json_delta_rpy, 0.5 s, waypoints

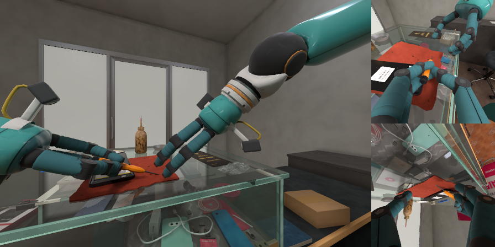R 433 -120 44, 50 49 -71, -70 71 0, 85, tips 0 -51 145, 12 51 147, -12 51 147. L 433 0 41, 25 -88 -41, -97 -26 -4, 0, tips 0 3 143, 12 -6 145, -12 -4 145. Base. Head -22 0. Camera 191 -34 113, 92 -38 0, -38 -92 0

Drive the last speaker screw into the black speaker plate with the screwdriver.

{"right": {"grip": 0.67, "thumb": {"thumb_x": 0.0, "thumb_y": -0.6, "thumb_z": 0.4}, "index": {"index_x": 0.0, "index_y": -0.1, "index_z": 0.1}, "middle": {"middle_x": 0.0, "middle_y": -0.1, "middle_z": 0.1}}, "left": {"position": {"x": 0.1, "y": 0.0, "z": 3.9}, "rotation": {"roll": 0.1, "pitch": 0.0, "yaw": 0.1}, "thumb": {"thumb_x": 0.0, "thumb_y": -2.3, "thumb_z": -1.1}, "index": {"index_x": 0.0, "index_y": 2.2, "index_z": -0.9}, "middle": {"middle_x": 0.0, "middle_y": 0.1, "middle_z": -0.8}}}
